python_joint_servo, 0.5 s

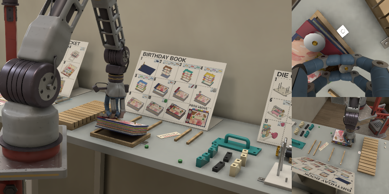R joints -53 33 120 0 28 -48, 568 375 51, 0 -1 -100, -19 98 -1, 0, tips 18 -5 126, 18 5 126, -18 4 131, -18 -5 131. Torso joints 403. Base. Camera 376 -1099 557, 20 94 -27, 98 -19 6
arm.servo_j([-0.924, 0.575, 2.088, -0.003, 0.489, -0.831])
arm.gripper.move(0.000)
arm.move_thumb(0.018, -0.005, 0.126)
arm.move_index(0.018, 0.005, 0.126)
arm.move_middle(-0.018, 0.004, 0.131)
arm.move_ring(-0.018, -0.005, 0.131)
torso.move(0.403)
base.move(0.000, 0.000, 0.000)

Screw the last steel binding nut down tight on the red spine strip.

arm.servo_j([-0.917, 0.584, 2.084, -0.006, 0.468, -0.775])
arm.move_thumb(0.018, 0.005, 0.118)
arm.move_index(0.018, -0.013, 0.112)
arm.move_middle(-0.018, -0.018, 0.106)
arm.move_ring(-0.018, 0.018, 0.106)
